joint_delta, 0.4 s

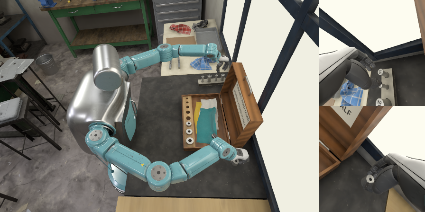R joints 96 33 -89 66 -114 54 -145, 711 -227 81, 1 0 -100, 100 9 1, 21, tips 15 27 124, 22 63 126, 4 63 125. L joints 99 34 -80 48 54 -70 52, 729 397 135, 0 0 -100, -82 -57 0, 36, tips 15 -21 125, 21 -72 126, 4 -72 125. Torso joints 224. Base. Camera 461 -613 1005, -13 63 -77, 99 5 -12

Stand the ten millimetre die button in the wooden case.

R517578503702501534516485t503516496i499488496m500495498 L500500500500500500500499t500500500i500500500m500500500 B500500500
